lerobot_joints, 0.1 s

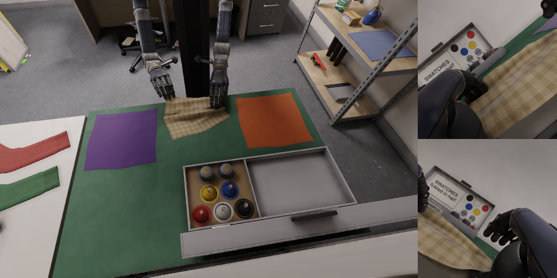R joints -4 -47 1 91 -18 49 13, 295 -134 32, 79 23 -57, 55 16 82, 55, tips 15 12 124, 21 82 126, 4 82 125, -12 82 122, -28 85 110. L joints 14 -44 -24 98 -17 15 -2, 320 41 -5, 56 -14 -82, -80 20 -57, 89, tips 15 5 124, 21 -99 125, 4 -98 125, -13 -99 122, -28 -99 105. Torso joints 597. Base. Camera 904 -60 638, -53 7 -84, 14 99 -1
{"right_j1.pos": -3.6, "right_j2.pos": -46.6, "right_j3.pos": 0.9, "right_j4.pos": 91.4, "right_j5.pos": -17.9, "right_j6.pos": 49.1, "right_j7.pos": 13.3, "right_grip.pos": 57, "right_thumb_x.pos": 15.1, "right_thumb_y.pos": 11.8, "right_thumb_z.pos": 124.1, "right_index_x.pos": 20.9, "right_index_y.pos": 81.7, "right_index_z.pos": 125.5, "right_middle_x.pos": 3.6, "right_middle_y.pos": 81.5, "right_middle_z.pos": 125.2, "right_ring_x.pos": -12.4, "right_ring_y.pos": 82.2, "right_ring_z.pos": 121.6, "right_little_x.pos": -27.5, "right_little_y.pos": 84.5, "right_little_z.pos": 109.6, "left_j1.pos": 13.9, "left_j2.pos": -44.3, "left_j3.pos": -23.7, "left_j4.pos": 97.6, "left_j5.pos": -17.3, "left_j6.pos": 14.6, "left_j7.pos": -2.0, "left_grip.pos": 92, "left_thumb_x.pos": 15.1, "left_thumb_y.pos": 5.3, "left_thumb_z.pos": 124.3, "left_index_x.pos": 20.7, "left_index_y.pos": -98.6, "left_index_z.pos": 125.1, "left_middle_x.pos": 3.7, "left_middle_y.pos": -98.3, "left_middle_z.pos": 125.5, "left_ring_x.pos": -12.6, "left_ring_y.pos": -98.9, "left_ring_z.pos": 121.8, "left_little_x.pos": -27.8, "left_little_y.pos": -99.1, "left_little_z.pos": 104.9, "t1.pos": 597.0, "forward.pos": 0.0, "left.pos": 0.0, "turn_left.pos": 0.0}

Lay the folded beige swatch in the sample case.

{"right_j1.pos": -3.6, "right_j2.pos": -46.6, "right_j3.pos": 0.9, "right_j4.pos": 91.4, "right_j5.pos": -17.9, "right_j6.pos": 49.1, "right_j7.pos": 13.3, "right_grip.pos": 57, "right_thumb_x.pos": 15.2, "right_thumb_y.pos": 11.6, "right_thumb_z.pos": 124.1, "right_index_x.pos": 20.9, "right_index_y.pos": 81.0, "right_index_z.pos": 125.6, "right_middle_x.pos": 3.6, "right_middle_y.pos": 81.6, "right_middle_z.pos": 125.2, "right_ring_x.pos": -12.5, "right_ring_y.pos": 82.1, "right_ring_z.pos": 121.6, "right_little_x.pos": -27.4, "right_little_y.pos": 85.3, "right_little_z.pos": 109.4, "left_j1.pos": 14.7, "left_j2.pos": -45.1, "left_j3.pos": -24.2, "left_j4.pos": 98.6, "left_j5.pos": -17.4, "left_j6.pos": 14.2, "left_j7.pos": -2.5, "left_grip.pos": 92, "left_thumb_x.pos": 15.2, "left_thumb_y.pos": 4.8, "left_thumb_z.pos": 124.3, "left_index_x.pos": 20.6, "left_index_y.pos": -97.9, "left_index_z.pos": 125.0, "left_middle_x.pos": 3.8, "left_middle_y.pos": -98.5, "left_middle_z.pos": 125.5, "left_ring_x.pos": -12.5, "left_ring_y.pos": -98.3, "left_ring_z.pos": 121.6, "left_little_x.pos": -27.5, "left_little_y.pos": -98.4, "left_little_z.pos": 105.3, "t1.pos": 597.0, "forward.pos": -0.1, "left.pos": 0.0, "turn_left.pos": 0.0}
